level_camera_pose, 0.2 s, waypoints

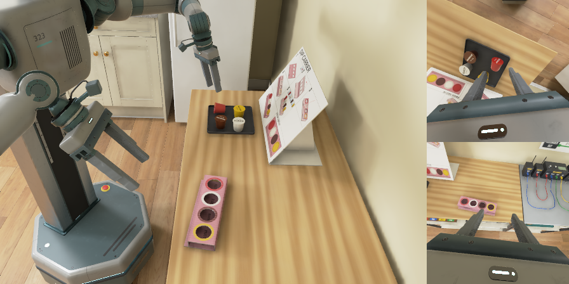R -161 540 544, 64 77 -6, -9 0 -100, 80. L 16 709 1209, 23 97 -6, -48 17 86, 64. Base. Camera 834, 1 64 77, 100 -2 0
R460635386564577494491500400080 L504677552523597494452517586064 B500500500

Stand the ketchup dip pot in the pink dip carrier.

L504684551536593500481507598064
